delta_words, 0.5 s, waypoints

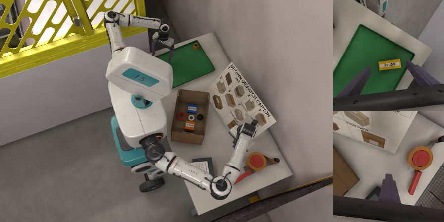R 359 1496 416, 0 100 0, 64 0 -77, 0. L -50 1560 1030, -10 98 -19, -89 0 46, 110. Base. Camera 1664, -1 92 38, 100 1 0

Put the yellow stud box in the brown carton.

R right 0 L down 41 away 2 cw 1 close 4
